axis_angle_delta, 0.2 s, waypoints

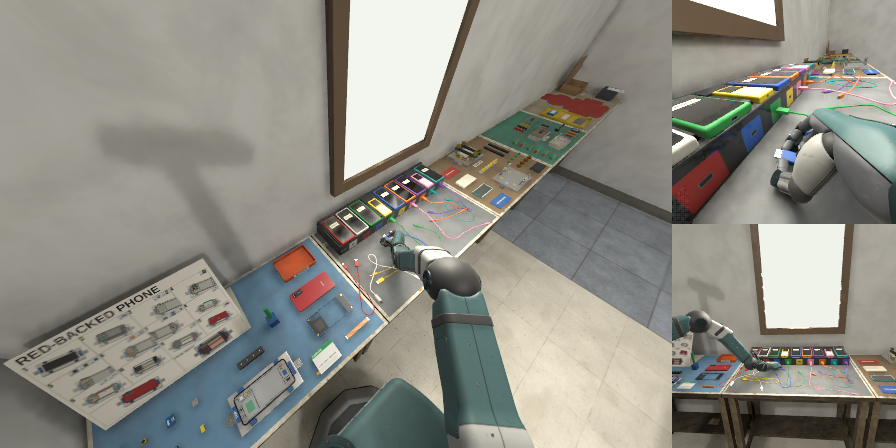R 536 579 1, -4 72 -70, 100 9 3, 3, tips 16 34 106, 18 58 109, 7 45 62. Base. Head 52 50. Camera -13 234 825, 40 51 -77, 79 -62 0

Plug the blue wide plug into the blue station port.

position: 0.0 0.0 -0.1; rotation: 0.95 0.21 -0.24 0.2; gripper: 0.3; thumb: 0.0 -0.2 0.0; index: 0.0 0.1 0.0; middle: 0.0 0.0 0.0
base: 0.0 0.0 0.0
